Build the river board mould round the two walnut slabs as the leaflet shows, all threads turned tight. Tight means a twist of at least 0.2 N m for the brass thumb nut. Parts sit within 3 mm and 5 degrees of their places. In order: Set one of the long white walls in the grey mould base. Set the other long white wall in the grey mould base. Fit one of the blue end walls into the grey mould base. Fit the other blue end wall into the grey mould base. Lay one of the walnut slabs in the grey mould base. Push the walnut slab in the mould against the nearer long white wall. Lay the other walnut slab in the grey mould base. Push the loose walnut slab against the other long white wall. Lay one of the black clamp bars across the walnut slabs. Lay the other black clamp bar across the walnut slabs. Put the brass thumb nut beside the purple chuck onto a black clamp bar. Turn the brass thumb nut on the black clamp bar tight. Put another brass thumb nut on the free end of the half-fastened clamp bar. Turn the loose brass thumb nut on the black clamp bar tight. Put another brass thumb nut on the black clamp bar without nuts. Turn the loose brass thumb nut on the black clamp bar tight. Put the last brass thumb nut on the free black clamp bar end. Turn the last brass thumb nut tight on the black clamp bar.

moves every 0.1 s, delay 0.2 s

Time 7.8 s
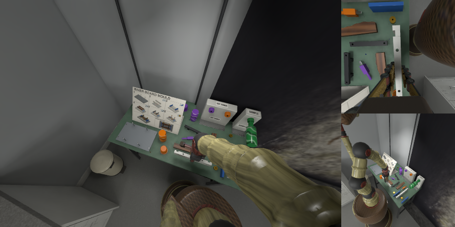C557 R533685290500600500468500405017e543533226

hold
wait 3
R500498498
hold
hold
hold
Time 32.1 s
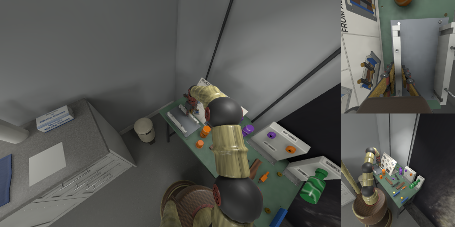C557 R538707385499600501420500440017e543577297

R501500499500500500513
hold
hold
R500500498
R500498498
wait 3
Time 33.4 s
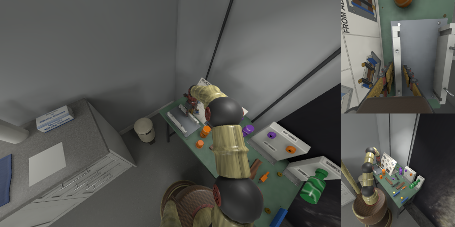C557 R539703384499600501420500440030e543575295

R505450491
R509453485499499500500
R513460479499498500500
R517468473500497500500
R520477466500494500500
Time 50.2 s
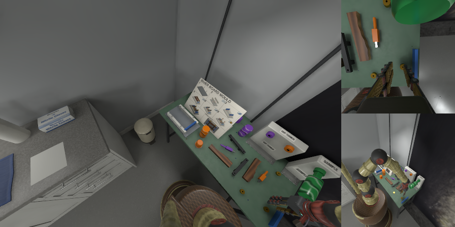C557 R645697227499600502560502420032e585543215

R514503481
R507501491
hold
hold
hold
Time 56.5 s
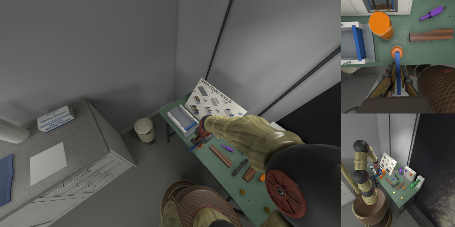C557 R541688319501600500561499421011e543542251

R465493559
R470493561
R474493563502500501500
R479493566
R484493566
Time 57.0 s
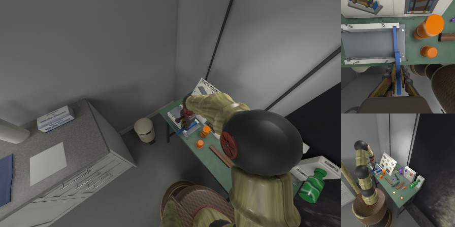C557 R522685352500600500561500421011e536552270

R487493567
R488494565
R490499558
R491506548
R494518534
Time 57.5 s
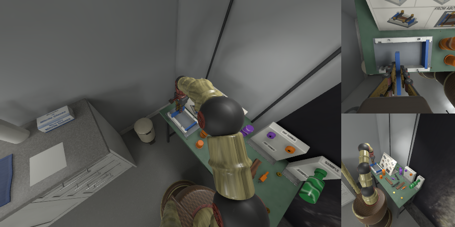C557 R515682383500600500561500421011e531569291

R497527520
R499527509
R500520502
R500510499
hold
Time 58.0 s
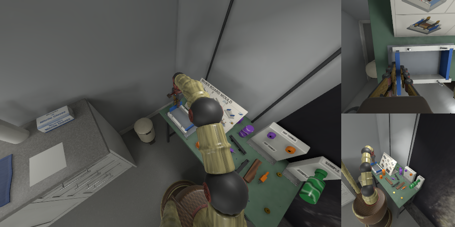C557 R512693396500600501561501421011e530582300

hold
hold
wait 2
R501497497
hold
R501497498
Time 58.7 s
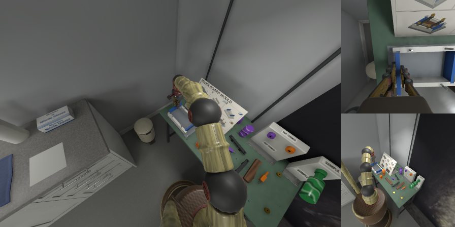C557 R512696396500600501561501421011e530583300

hold
hold
hold
R500501497500499500500
R500504497
R499505497
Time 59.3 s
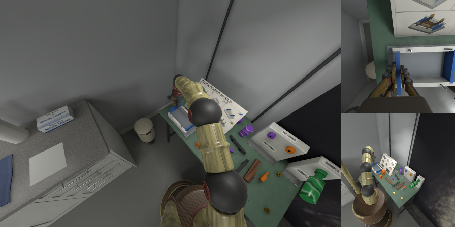C557 R513696396500600501561501421011e530583300

R499503498
R500503498
R500505498
hold
hold
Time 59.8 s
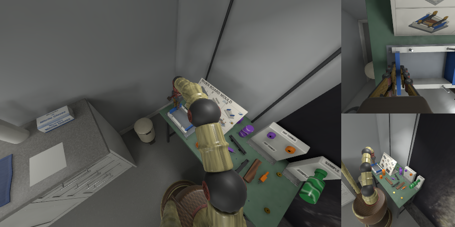C557 R512699396500600501561501421011e530584301

hold
hold
R501505499
R501512499
R501517498
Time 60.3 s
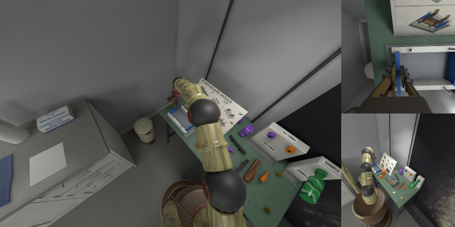C557 R512701396500600501562501421011e530585302

R500515498
R500510498
R500505498
hold
hold
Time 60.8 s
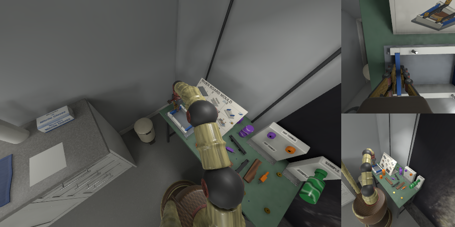C557 R512708396499600501562501421011e529589303

R500500498500500499513
hold
hold
hold
hold
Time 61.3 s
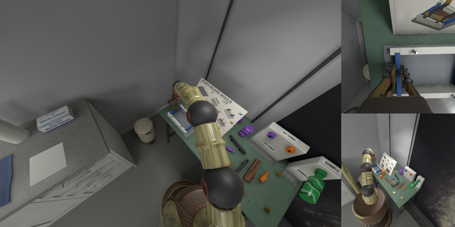C557 R512709396500600500561500421020e529590303

hold
hold
hold
R500487499
R500474498500500500534
R501459495
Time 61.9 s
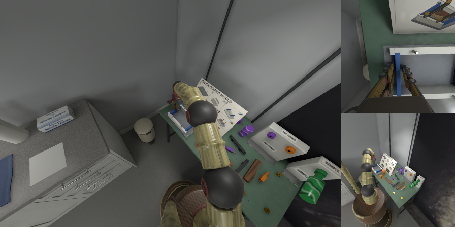C557 R512708396500600500561500421024e529589303

R503455488500499500500
R506461477500496500500
R509474463500492500500
R512487449499486500500
R514494439499480500500
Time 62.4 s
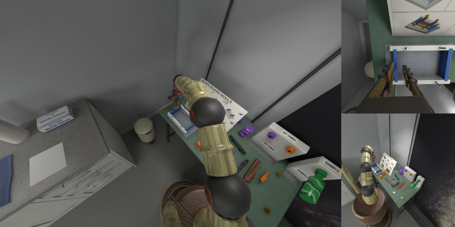C557 R514690389500600501564501424033e531572293

R515499433499475500500
R517500432499474500500
R520500433499474500500
R524500436499474500500
R529500440499474500500
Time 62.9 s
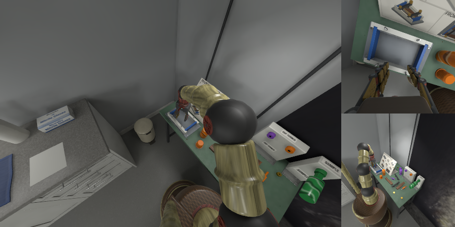C557 R522689358499600501589501454058e536554272

R534500444499475500500
R540500447499475500500
R546500450499474499500
R551500455499473499500
R555500460499474499500
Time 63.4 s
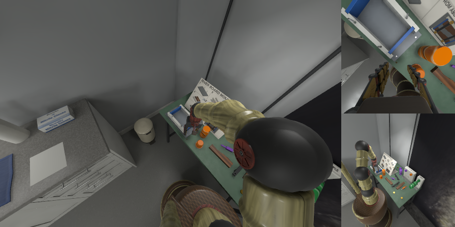C557 R539690329499600501600501499058e545544254

R559500465499474499500
R562501468499474499500
R563501469499475499500
R561501471500477499500
R553504475500484499500
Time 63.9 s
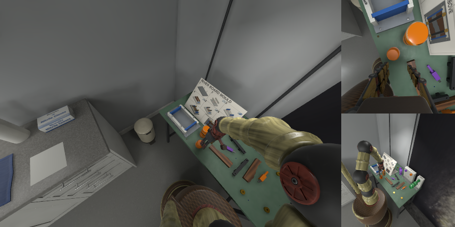C557 R569691310499600501589501546058e556541244

R542508480499491498500
R526513488499496498500
R512515495
R504510499
hold
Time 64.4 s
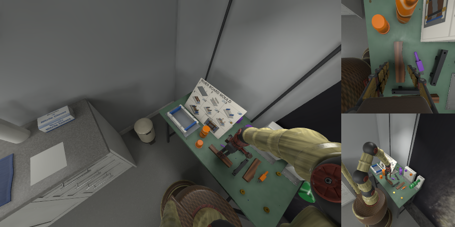C557 R590696301499600500577501563058e563544245

hold
hold
R501507499
R501517499
R501524499
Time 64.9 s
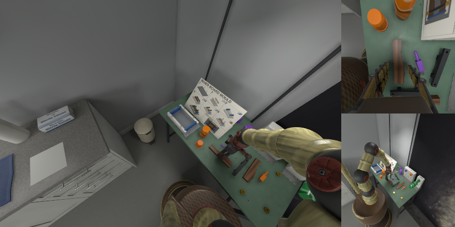C557 R590698301500600500578500563058e564544247

R501525499
R501521499
R500515499
R500507498
hold
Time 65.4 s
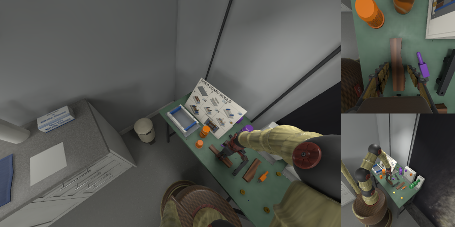C557 R591710301500600499578501563058e568551254

hold
R500499499501500500460
R500499499500500500460
R500499499500500500460
R500498499
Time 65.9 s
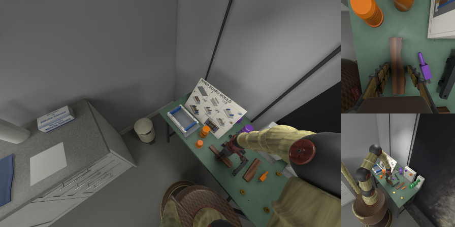C557 R591712301500600500578500563058e568551255

R500498498500500500460
R500498498500500500460
R500498499500500500490
R500498499500500500490
R500498499500500500490
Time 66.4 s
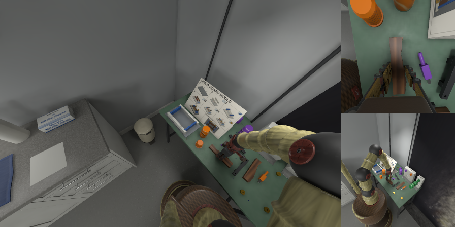C557 R591712301500600500578500563040e568551255

hold
hold
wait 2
R500488499
R500475499
R500460499
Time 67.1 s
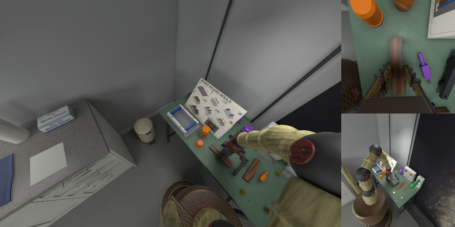C557 R591712301500600500578500563040e568551254

R499452499
R496449503
R493451507
R488456513
R484462518
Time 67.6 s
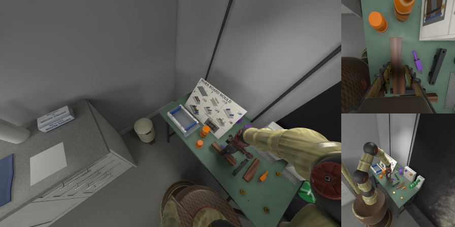C557 R590690302500600500578500563040e560540240

R478471523
R473478527
R469485532501501500500
R465491536
R460495541
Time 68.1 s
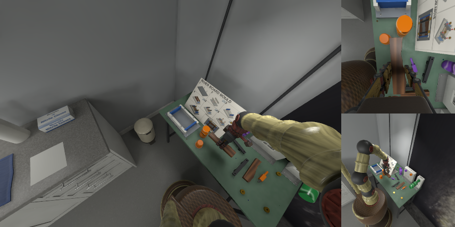C557 R579674313501600499578500563040e554537239

R457499544
R456500546501501501500
R455500547
R455500546501501501500
R455500546
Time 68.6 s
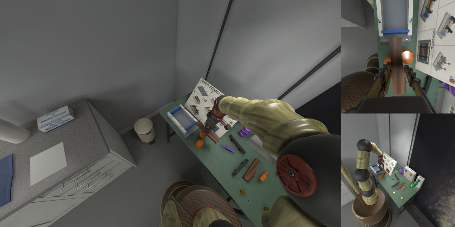C557 R557673336501600500579500562040e549542254

R456500545
R457501544501501501500
R461506540
R466511535
R472521528
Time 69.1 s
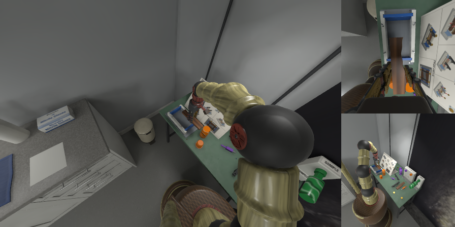C557 R532675361500600499580500560040e540551271

R479529521
R486535513
R493535507
R497529502
R500521499
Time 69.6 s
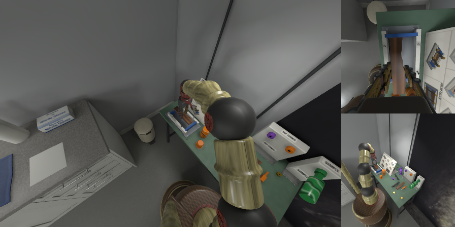C557 R522690371500600499580500560040e535563284

R500510498
R500502498501501500500
R500498499
hold
hold
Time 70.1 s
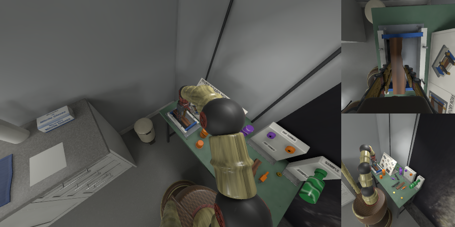C557 R522696372500600501580500560040e535566286

R500500499
R500502500
R500503500
R500503499
R500503498
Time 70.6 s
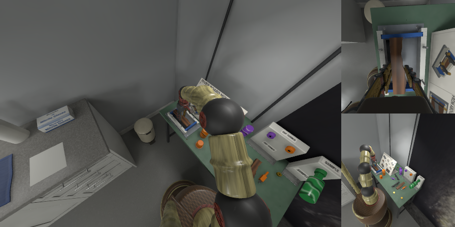C557 R522698372500600500580500560040e535567287

R500504498
hold
R500500499
hold
hold
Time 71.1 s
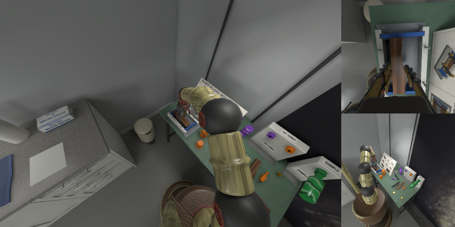C557 R522700372500600500580500560040e534568288

R500505499500499500500
R499512499
R499516499
R500514499
R500510498
R500506498
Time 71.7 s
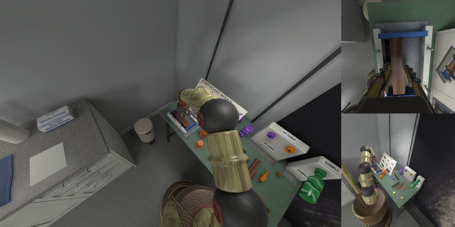C557 R521706372500600500580500560040e534572290

R500502498
hold
hold
R500500498500500500510
R500500498500500500504
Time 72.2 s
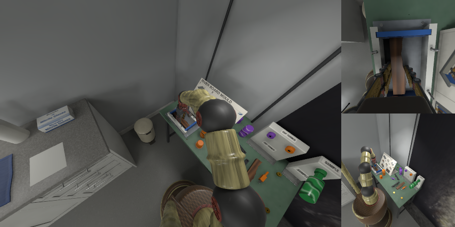C557 R521708373500600500580500560040e534573291

hold
hold
hold
hold
R501493498
R501487498
